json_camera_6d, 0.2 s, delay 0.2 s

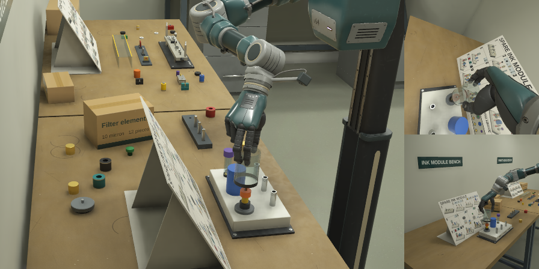R 106 43 1358, -4 91 42, -42 37 -83, 49, tips 14 15 124, 24 79 125, 6 79 125, -10 43 56, -22 41 51. Base. Camera 803, 5 -90 -43
{"arm": {"position": [0.106, 0.043, 1.358], "rotation": [0.905, 0.209, -0.370, -0.423, 0.370, -0.827], "gripper": 0.049, "thumb": [0.014, 0.015, 0.124], "index": [0.024, 0.079, 0.125], "middle": [0.006, 0.079, 0.125], "ring": [-0.010, 0.043, 0.056], "little": [-0.022, 0.041, 0.051]}, "base": [0.000, 0.000, 0.000]}

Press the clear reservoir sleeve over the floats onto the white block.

{"arm": {"position": [0.107, 0.048, 1.362], "rotation": [0.905, 0.210, -0.370, -0.423, 0.370, -0.827], "gripper": 0.034, "thumb": [0.015, 0.033, 0.122], "index": [0.023, 0.069, 0.124], "middle": [0.007, 0.071, 0.124], "ring": [-0.010, 0.042, 0.056], "little": [-0.022, 0.041, 0.051]}, "base": [0.000, 0.000, 0.000]}
